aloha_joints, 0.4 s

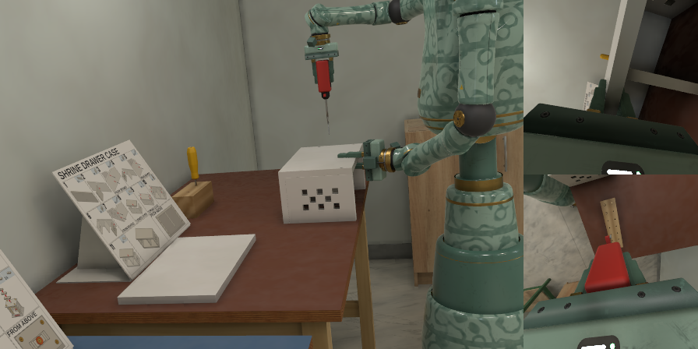R joints 66 73 -64 97 119 -113 -26, 419 -451 1147, 0 -1 -100, 100 -7 0, 42. L joints 2 5 -62 72 -97 -53 46, 364 -53 939, 94 -35 0, 0 0 -100, 17. Torso joints 507. Base. Camera 298 1729 1297, 17 -96 -21, -98 -15 -11
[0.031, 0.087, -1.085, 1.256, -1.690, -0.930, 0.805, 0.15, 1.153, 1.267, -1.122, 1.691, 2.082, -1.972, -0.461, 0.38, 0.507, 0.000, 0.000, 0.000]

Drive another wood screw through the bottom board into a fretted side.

[0.024, 0.087, -1.078, 1.267, -1.674, -0.912, 0.777, 0.00, 1.256, 1.067, -1.199, 1.829, 2.135, -2.081, -0.071, 0.29, 0.507, 0.000, 0.000, 0.000]
